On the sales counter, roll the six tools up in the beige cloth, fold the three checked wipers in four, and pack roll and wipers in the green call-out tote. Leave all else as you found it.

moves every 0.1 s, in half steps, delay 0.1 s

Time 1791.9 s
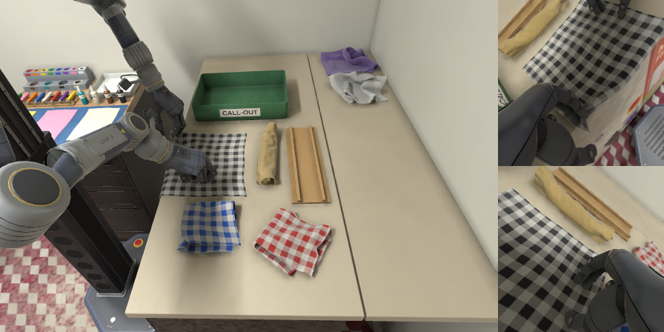C544 R454654398499599510600500509039t515520624i524573626m507574625r490540566l479539559e417578315 L423651452474596498410476537036t515479624i524428625m506428626r490460566l479461560e376574530

R500508498
R498508500
R498506500
R498506498
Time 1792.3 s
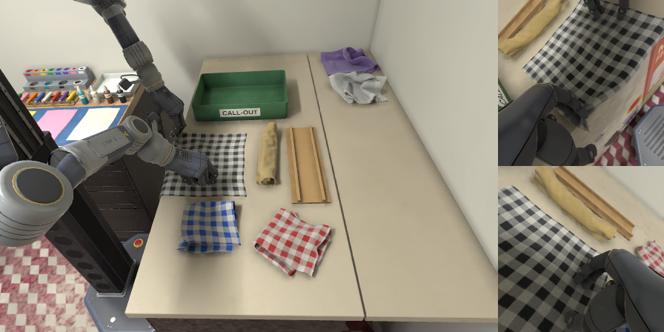C544 R454656398500599510600499509039t515520624i524573626m507574625r490540566l479539559e417579316 L423651452474596498410476537036t515479624i524428625m506428626r490460566l479461560e376574530

R498504498
R498502500
R498502500
hold
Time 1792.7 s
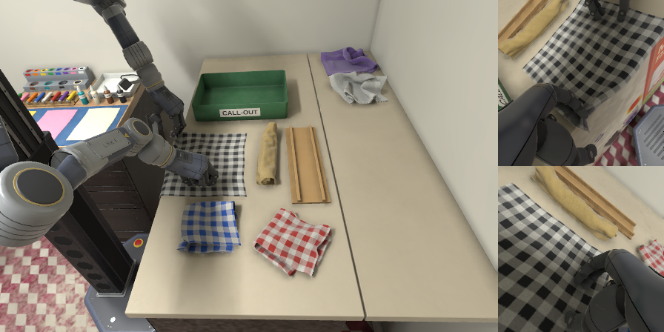C544 R454657398500599510600500509039t515520624i524573626m507574625r490540566l479539559e417579316 L423651452474596498410476537036t515479624i524428625m506428626r490460566l479461560e376574530

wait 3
R496500500
R498502500
R498502500
hold
R498504498m500500501
hold
hold
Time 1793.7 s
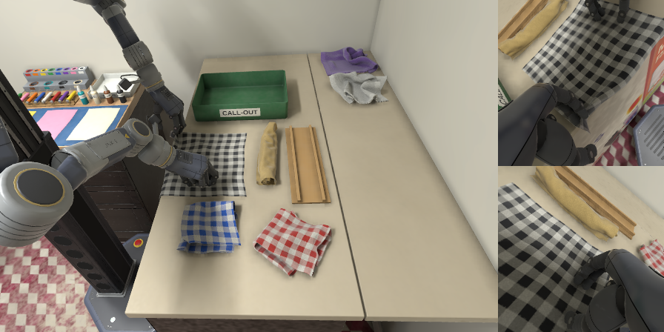C544 R454657398500599510600499509039t515520624i524573626m507573625r490540566l479539559e417579317 L423651452474596498410476537036t515479624i524428625m506428626r490460566l479461560e376574530

Rt500501500
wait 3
Li499499500
Rm499501502 Li498492501
hold
Li498492500
Rm500502501 Li499492500
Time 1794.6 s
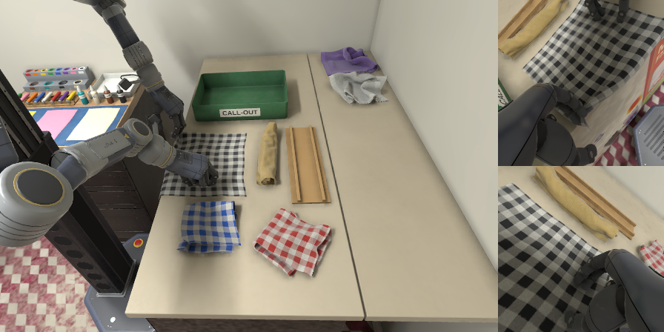C544 R454657398500599510600499509038t515520624i524573626m506573625r490540566l479539559e417579317 L423651452474596498410476537039t515479624i522422626m506428626r490460566l479461560e376574530

Li499492500
hold
R496504498 Li500496500
Rm500503501 Li500497500
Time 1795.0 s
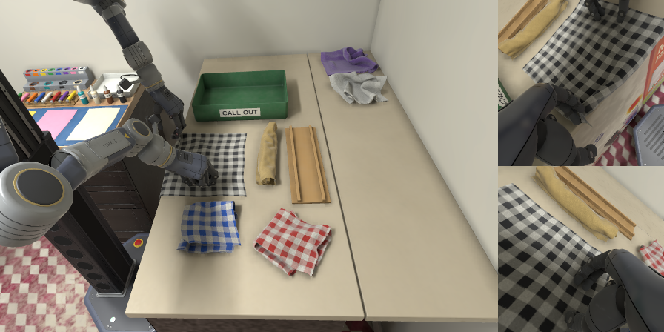C544 R454657398500599510600499509038t515521624i524573626m506573625r490540566l479539559e417579317 L423651452474596498410476537044t515479624i521413626m506428626r490460566l479461560e376574530

Li500497500
hold
Li500498500
Li500498500
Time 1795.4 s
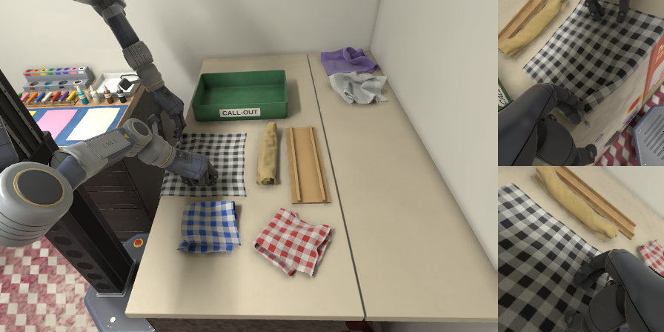C544 R454657398500599510600499509038t515521624i524573626m506573625r490540566l479539559e417579317 L423651452474596498410476537045t515479624i521410626m506428626r490460566l479461560e376574530

Li500498500
Li500498500
Li500498500
hold
Li500498500
hold
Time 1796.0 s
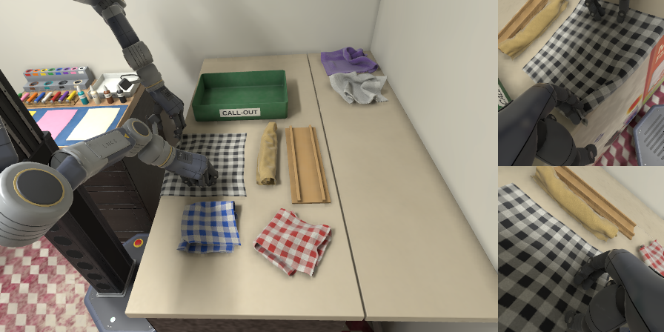C544 R454657398500599510600499509038t515521624i524573626m506573625r490540566l479539559e417579317 L423651452474596498410476537047t515479624i521406626m506428626r490460566l479461560e376574530

Li500498500
Li500498500
hold
Li500498500
Li500497499m498501499
Lm498504501
Rm501502501 Lm498507497
Lm500507497
Lm500507497
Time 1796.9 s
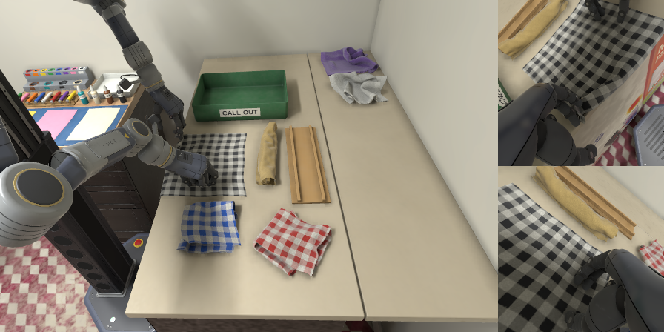C544 R454657398500599510600499509038t515521624i524573626m506573625r490540566l479539559e417579317 L423651452474596498410476537047t515479624i521401625m504433624r490460566l479461560e376574530

Lm500507497
Rm500502501 Lm500507497
Lm500507497
Lm501506496
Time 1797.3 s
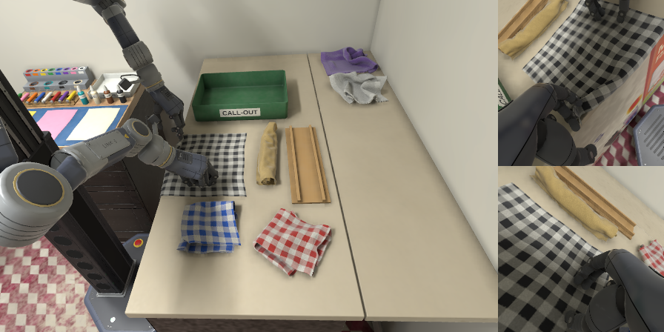C544 R454657398500599510600499509038t515521624i524573626m507573625r490540566l479539559e417579316 L423651452474596498410476537043t515479624i521401625m504440621r490460566l479461560e376574530

Rm499502501 Lm501506496
Lm500506496
Lm500506496
Lm500506496
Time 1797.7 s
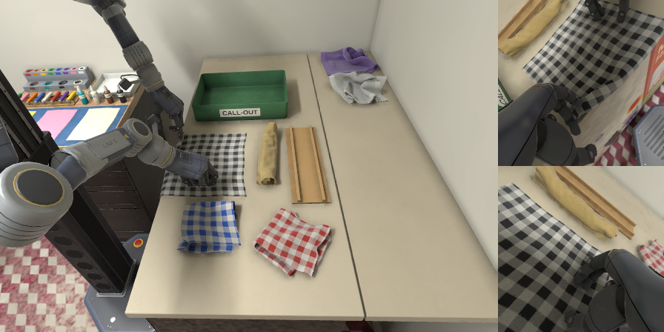C544 R454657398500599510600499509038t515521624i524573626m506573625r490540566l479539559e417579317 L423651452474596498410476537039t515479624i521401625m505448616r490460566l479461560e376574530

Lm500506495
L498498500m500505495
L498494500m500505495
L498490498m501505495
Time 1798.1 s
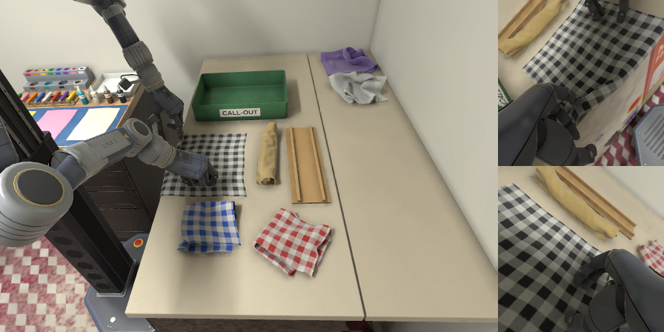C544 R454657398500599510600499509038t515521624i524573626m506573625r490540566l479539559e417579317 L423651452474596498410476537036t515479624i521401625m505455610r490460566l479461560e376574530

L500486498m500505495
L500484498m500505495
Rm501502501 L500484498m500504495
L500484498m500504495
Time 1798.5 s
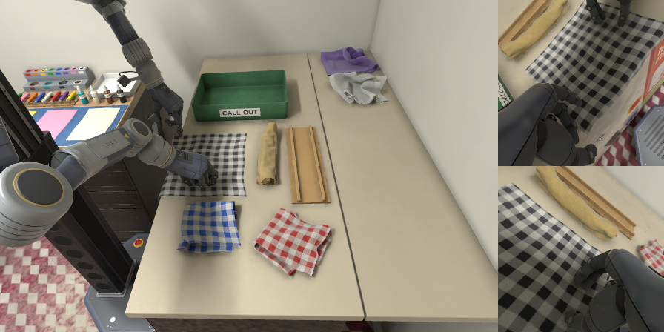C544 R454657398500599510600499509038t515521624i524573626m506573625r490540566l479539559e417579317 L423648452474596498410476537033t515479624i521401625m505461604r490460566l479461560e377573530

L500484498500498502500m500504494
L500486498m500504494
L500486498m500504494
L500488500m501503495
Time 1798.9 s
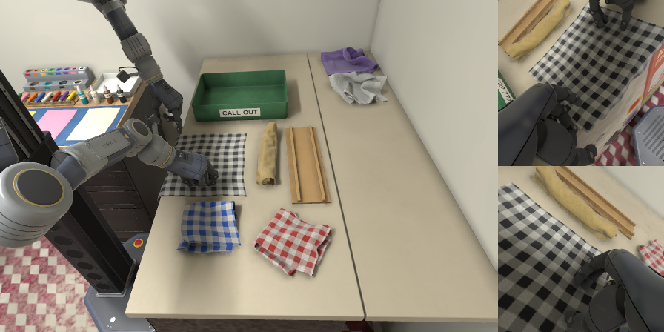C544 R454657398500599510600499509038t515521624i524573626m507573625r490540566l479539559e417579317 L424645451473596497410476536030t515479624i521401625m505466597r490460566l479461560e377572531

Rm500503501 L500490500
Rm499503501 Lm500500497
hold
Lm500500498
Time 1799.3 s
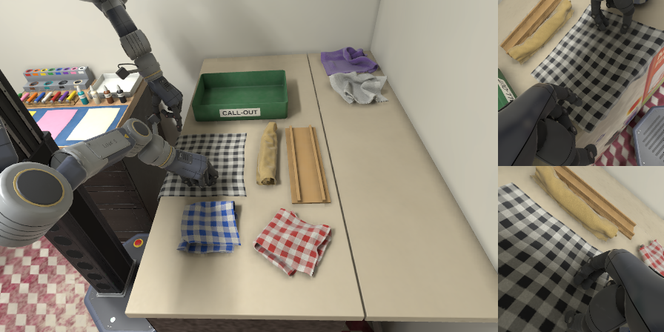C544 R454657398500599510600499509038t515521624i524573626m507573625r490540566l479539559e417579317 L424643451473596497410476536029t515479624i521401625m506469592r490460566l479461560e378571531

Lm500500498
Rm500502501
Lm500499498
Lm500499498
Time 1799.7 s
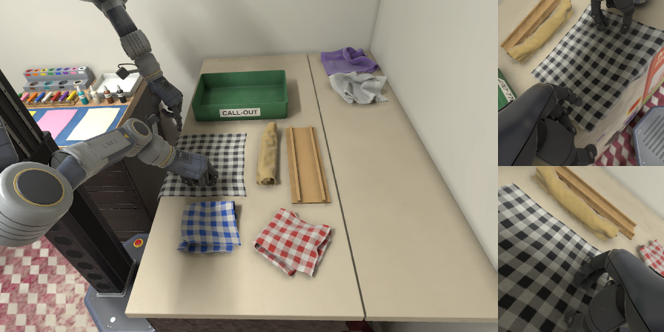C544 R454657398500599510600499509038t515521624i524573626m506574625r490540566l479539559e417579317 L424643451473596497410476536029t515479624i521401625m506469590r490460566l479461560e378571531

Lm500499498
Lm500500497
hold
Lm500500497
L500500498m500499498
Lm500499498
Lt500501500i503507500m500478531
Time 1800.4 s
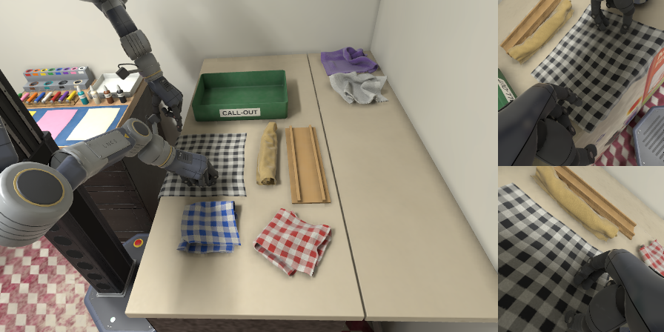C544 R454657398500599510600499509038t515521624i524573626m506574625r490540566l479539559e417579317 L424643451473596497410476536030t515479624i521401625m506468584r490460566l479461560e378571531

L502500498500498498500i503513500m501459541
Rm501502502 L510500496498498496500i502512500
L516502495498496496500i500512500m501475514
L520502495500494494500i500513500
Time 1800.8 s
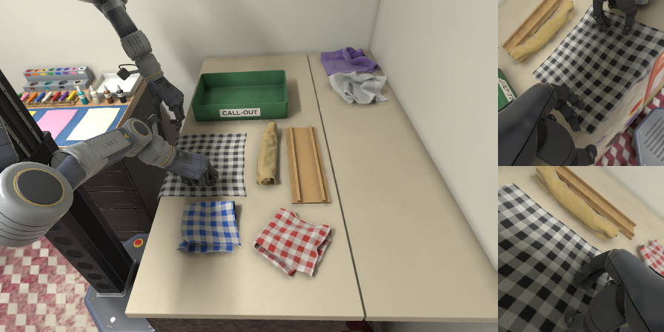C544 R454657398500599510600499509038t515521624i524573626m506574625r490540566l479539559e417579317 L426643451474597496409477535042t515480624i524413625m506434622r490460566l479461560e378572530

Rm500502501 L524502493500494494500t500503500i500504500
L526504493498494494500t501495499i500501500m500503499r500500499l500500499
L526504493498494492500t500499500i500504500m501500500r499500500l501500500
L526502495498494492500t500495500i500504500m500502500r500500499
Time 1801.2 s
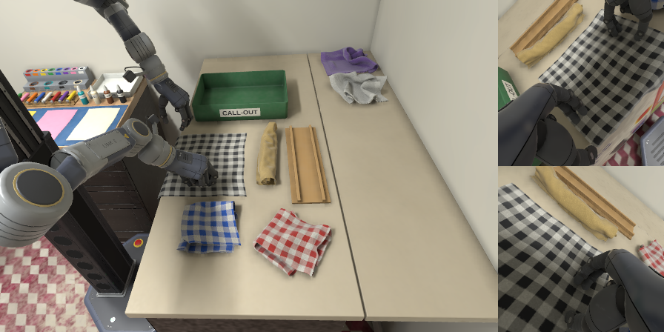C544 R454657398500599510600499509038t515521624i524573626m507573626r490540566l479539559e417579316 L431644450478597495407481531042t515481624i524421625m506427625r490460566l479461560e378576528

L526502495498494492500t501491498i500507499m500504499r500500497l500500498
L526504493500494492500t500501500i500501500m500499500r500500501l500500501
L526504493500494494500i500501500r500500501l500500501
L526504493498494494500
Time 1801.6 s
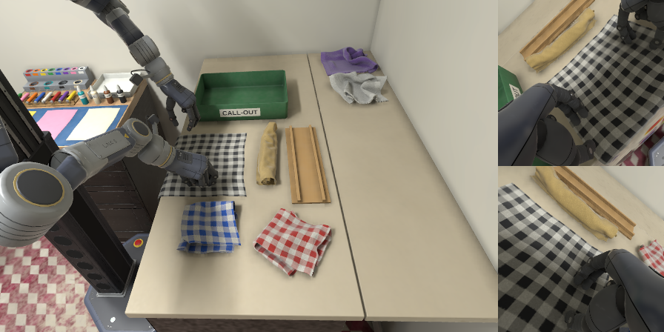C544 R454657398500599510600499509038t515521624i524573626m507573625r490540566l479539559e417579317 L439645448485599493404487526032t516475623i524426625m507429625r490460565l479461559e379581525

L526502493498494492500t500503501
L524504495498494492500
Rm499503501 L520506495498494494500
L518506497500496494500
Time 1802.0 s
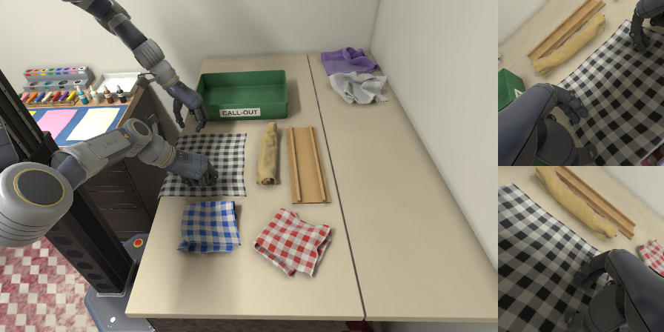C544 R454657398500599510600499509038t515521624i524573626m507573625r490540566l479539559e417579317 L444646447489599491403492523038t515479624i524426625m507427625r490460566l479461560e379584522

L514508495500496496500
L512510496500496496500
L510510496498498496500
L510510496498498496500
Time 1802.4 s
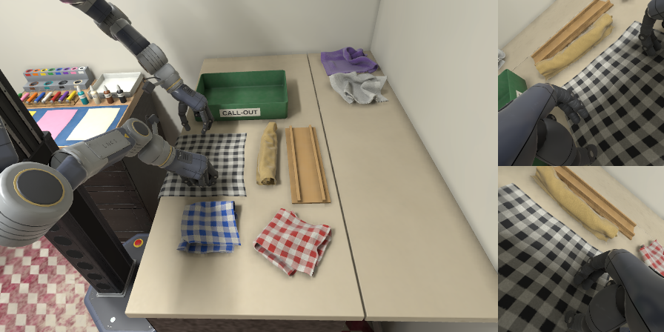C544 R454657398500599510600499509038t515521624i524573626m506574625r490540566l479539559e417579317 L448648447493599491402495519038t515479624i524426625m507427625r490460566l479461560e379587520

L510510496
Rm500502501 L510510496500498496500
Rm501502501 L510510496500496496500
L510510498
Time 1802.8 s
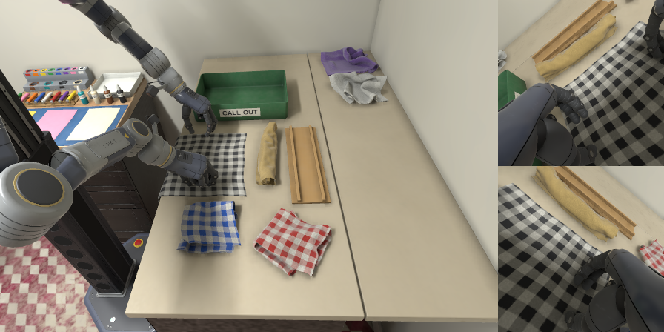C544 R454657398500599510600499509038t515521624i524573626m506574625r490540566l479539559e417579317 L451650446496599490402498518038t515479624i524426625m507427625r490460566l479461560e379589518

L510508496500498496500
L508508496500498496500
L504506498498498498500
L502502498
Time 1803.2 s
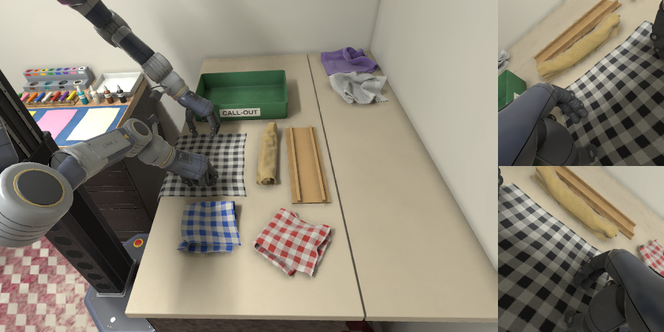C544 R454657398500599510600499509038t515521624i524573626m507573625r490540566l479539559e417579317 L454652445498599490401500516038t515479624i524426625m507427625r490460566l479461560e379591516

L500500500
hold
hold
Rm499502501 L498502500
L498504500
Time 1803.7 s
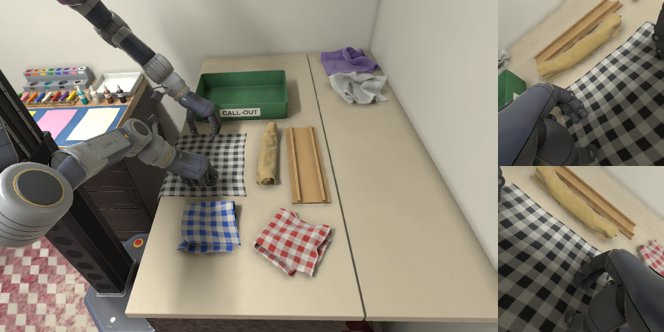C544 R454657398500599510600499509038t515521624i524573626m507573625r490540566l479539559e417579317 L454653445498599489401500515038t515479624i524426625m507427625r490460566l479461560e379591515

L500506500502500500500
L500506500
L498506498
L498508498
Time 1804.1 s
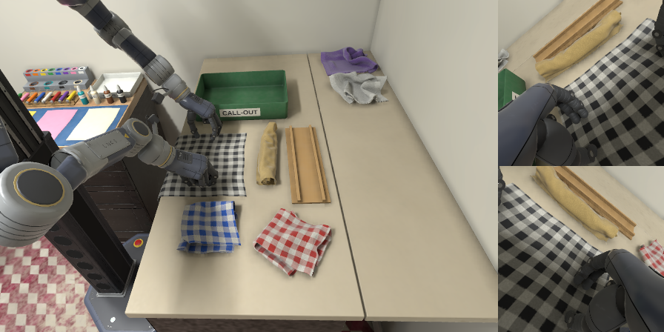C544 R454657398500599510600499509038t515521624i524573626m506573625r490540566l479539559e417579317 L454654445498599490401500515038t515479624i524426625m507427625r490460566l479461560e379592515

L500508500502498500500
Rm500502501 L500508500
L498508500
L498506500
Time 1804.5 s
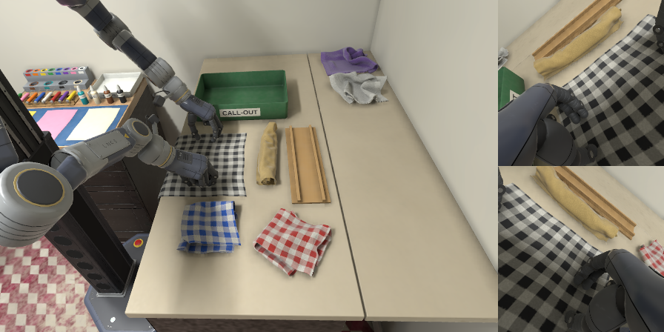C544 R454657398500599510600499509038t515521624i524573626m506573625r490540566l479539559e417579317 L454656445498600491401500515038t515479624i524426625m507427625r490460566l479461560e379593514

L500504500502500498500
L500504500
Rm501502501
hold
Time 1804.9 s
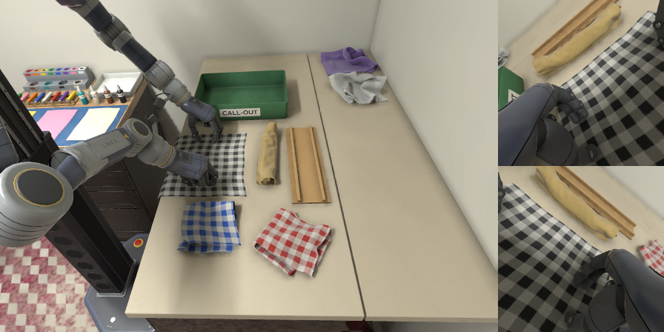C544 R454657398500599510600499509038t515521624i524573626m506573625r490540566l479539559e417579317 L455657446499600492401500515038t515479624i524426625m507427625r490460566l479461560e379593513

hold
L498500498
R498506500m500502501 L498502498
L498504500
L498504500
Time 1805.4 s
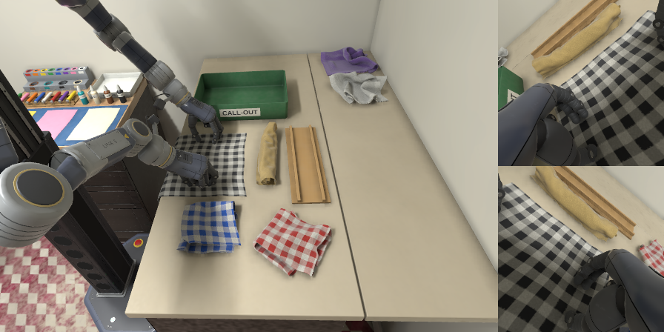C544 R454657398500599510600499509038t515521624i524573626m507573625r490540566l479539559e417580317 L455658445499600492401500515038t515479624i524426625m507427625r490460566l479461560e379593513

L498506500
hold
Rm499502502 Lm499499501
R498508500t500499500
L498504500
R496506498 Lt500501500
Rm500503502
Rm500503501
hold
